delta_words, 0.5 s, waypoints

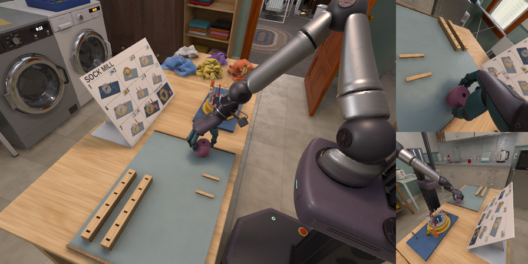R 57 571 553, 0 100 0, -96 0 -27, 50, tips 15 12 125, 24 76 126, 6 76 126, -10 40 66, -21 39 60. Base. Camera 624, 5 67 74, 100 -7 0

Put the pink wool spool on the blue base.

R right 16 up 67 away 36 cw 2 close 17t501520497i499490499m500490497r500500495l501501496 B500500500
